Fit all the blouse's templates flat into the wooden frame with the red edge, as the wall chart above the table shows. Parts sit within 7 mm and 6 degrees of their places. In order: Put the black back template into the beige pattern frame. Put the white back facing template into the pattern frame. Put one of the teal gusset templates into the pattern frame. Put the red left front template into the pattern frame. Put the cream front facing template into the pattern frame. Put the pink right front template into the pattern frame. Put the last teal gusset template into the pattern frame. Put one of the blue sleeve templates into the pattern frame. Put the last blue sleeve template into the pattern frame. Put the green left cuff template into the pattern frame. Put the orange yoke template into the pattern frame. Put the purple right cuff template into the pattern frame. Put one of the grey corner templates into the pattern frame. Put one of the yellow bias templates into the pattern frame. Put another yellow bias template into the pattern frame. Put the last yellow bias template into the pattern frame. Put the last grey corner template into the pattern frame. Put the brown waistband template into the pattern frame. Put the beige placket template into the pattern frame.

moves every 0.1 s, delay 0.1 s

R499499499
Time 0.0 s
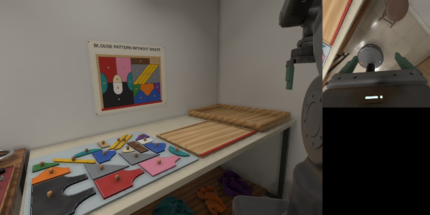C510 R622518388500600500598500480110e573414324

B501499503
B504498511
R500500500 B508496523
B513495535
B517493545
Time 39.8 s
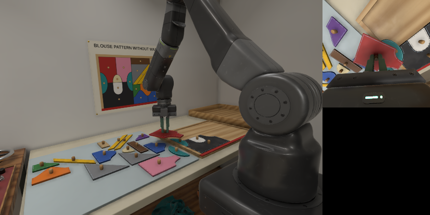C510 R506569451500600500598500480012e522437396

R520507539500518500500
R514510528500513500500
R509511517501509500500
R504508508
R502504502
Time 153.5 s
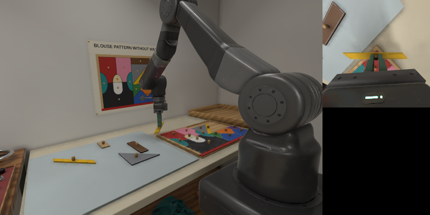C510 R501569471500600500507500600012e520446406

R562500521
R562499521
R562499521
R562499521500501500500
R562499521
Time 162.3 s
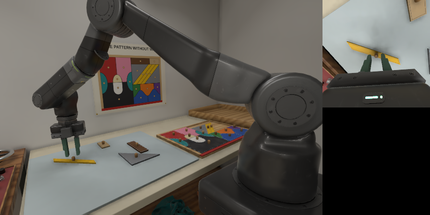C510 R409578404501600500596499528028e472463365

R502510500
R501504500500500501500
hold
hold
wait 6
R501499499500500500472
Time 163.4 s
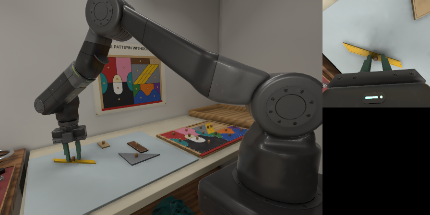C510 R409580404500600500596500528028e471464366

hold
hold
hold
hold
hold
R501493500
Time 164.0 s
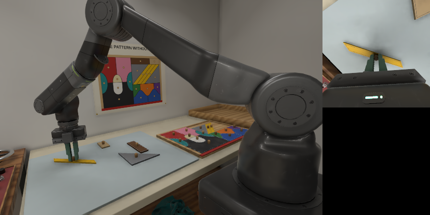C510 R409580404500600500596500528011e471464365

R501482500
R506475503500501500500
R514477507500503500500
R525483514499506500500
R534487519499509500500
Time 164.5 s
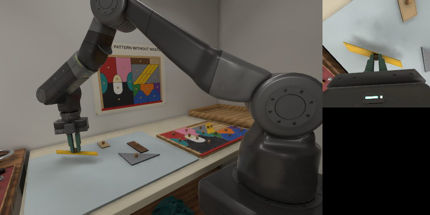C510 R414571407500600500597500524011e477456366

R543491525500512500500
R551496529501514500500
R556499532500515500500
R558499533500515500500
R558499533500515499500
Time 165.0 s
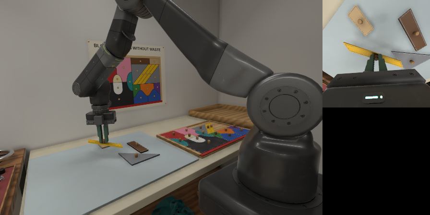C510 R442569422499600500600501498011e490446376

R557499533500516499500
R557499533500516500500
R557499533501515500500
R557499532501515499500
R557499532500515499500
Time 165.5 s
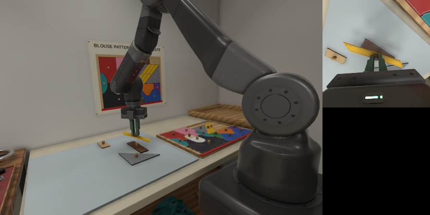C510 R473569439500600500595500470011e505440387

R557499533500516500500
R557499533500516500500
R556499532500515499500
R556499532501515499500
R557499533501515500500
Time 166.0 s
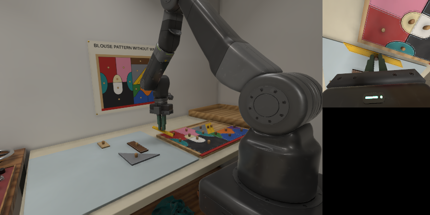C510 R504569456500600500582500443011e521439398

R557499533500515500500
R556500532500515499500
R556500532500516499500
R556499532501516500500
R556499532501515500500
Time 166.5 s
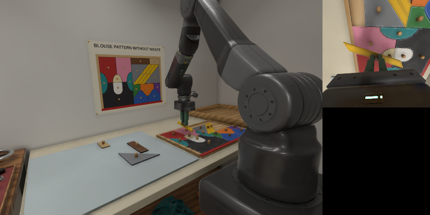C510 R535569473499600500562500422011e537443410

R556499532500515499500
R556500532500515499500
R555499531501515500500
R552499529501515500500
R546502526500513499500
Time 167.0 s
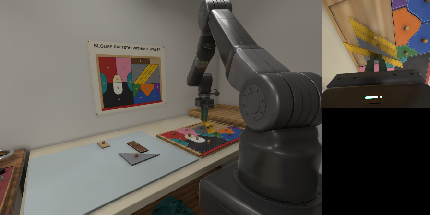C510 R565569490499600500538500408011e554450420

R537507521500510499500
R526510514501507500500
R516511508501504500500
R508508504500502499500
R503503501500501499500
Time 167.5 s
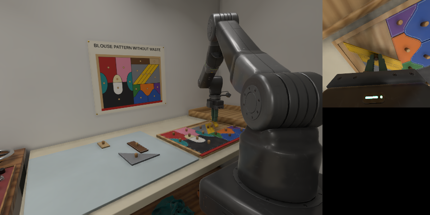C510 R578574497500600499527499404011e561458426

hold
hold
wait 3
R498499498
hold
hold
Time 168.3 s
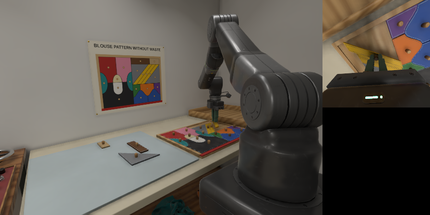C510 R578574497500600500526500404011e561458426

hold
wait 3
R500505499
R500511498
R500513498
R499510499
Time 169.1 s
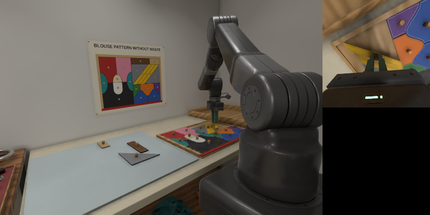C510 R578577497500600500526500404011e561461427

R499506498
R499502496
R499500496
hold
hold
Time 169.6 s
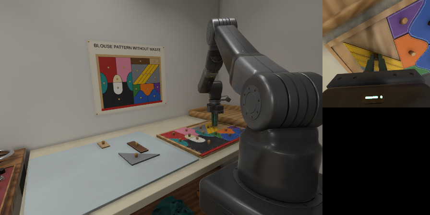C510 R578580496500600500526500404011e561461427

hold
R500499499500500500516
hold
hold
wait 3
R500493499
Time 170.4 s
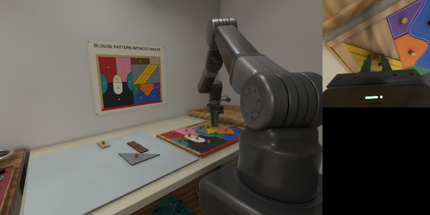C510 R578580496500600500526500404027e561461427

R500483499
R496478495500499500500
R488482488500497500500
R479487480500494500500
R470491473500491500500
